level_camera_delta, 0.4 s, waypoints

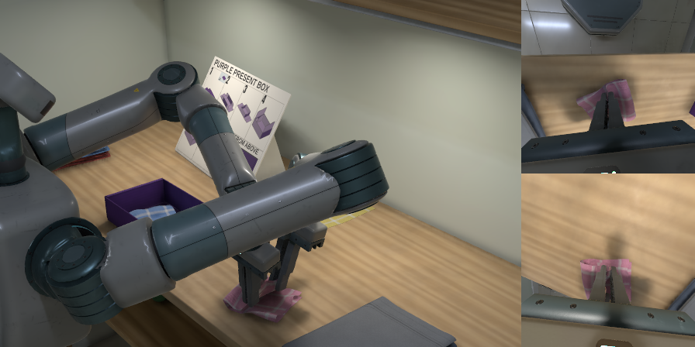R 7 923 1511, -26 97 3, 70 21 -68, 10. L -49 923 1452, 0 96 29, -71 -21 68, 4. Base. Camera 1754, -1 41 91, 100 3 0

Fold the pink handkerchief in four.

R502507498500499500496 L502508497500500500502 B500500500
